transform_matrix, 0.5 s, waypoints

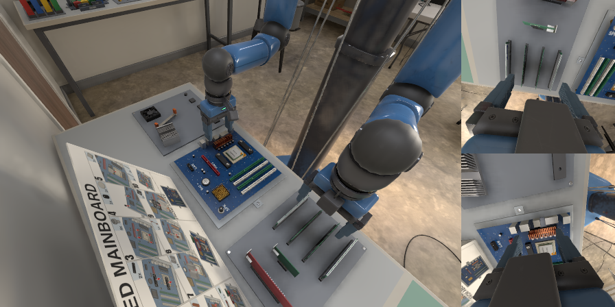R 400 -116 75, 1 0 -100, -100 0 -1, 70. L 399 262 126, 0 0 -100, 0 -100 0, 94. Base. Camera 675 271 556, -40 -47 -78, -78 62 3
right matrix: -0.004 -1.000 0.007 0.400 -1.000 0.004 -0.001 -0.116 0.001 -0.007 -1.000 0.075; gripper: 0.070
left matrix: 1.000 0.000 0.000 0.399 0.000 -1.000 0.000 0.262 0.000 0.000 -1.000 0.126; gripper: 0.094
base: 0.000 0.000 0.000

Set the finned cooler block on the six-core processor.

right matrix: -0.157 -0.988 -0.001 0.520 -0.988 0.157 -0.002 -0.249 0.002 0.000 -1.000 0.070
